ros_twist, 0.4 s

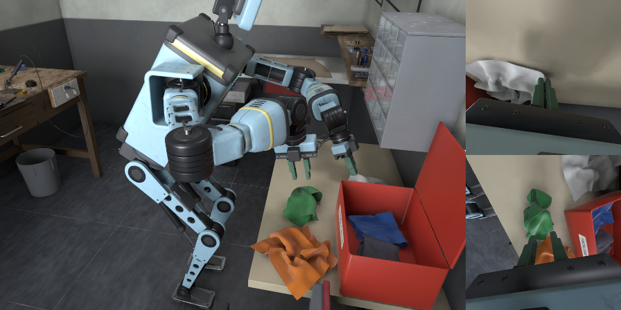R 438 -291 143, 24 10 -97, 97 -10 23, 28. L 620 -49 32, 45 -19 -87, 34 94 -3, 2. Base. Camera 430 -1146 672, -19 85 -49, 97 22 0

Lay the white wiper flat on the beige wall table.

right_twist: {linear: {x: 0.000, y: 0.070, z: 0.005}, angular: {x: 0.00, y: 0.00, z: 0.03}}
right_gripper: {position: 0.028}
left_twist: {linear: {x: -0.107, y: 0.060, z: 0.017}, angular: {x: 0.11, y: 0.03, z: -0.40}}
left_gripper: {position: 0.000}
cmd_vel: {linear: {x: 0.000, y: 0.000}, angular: {z: 0.000}}
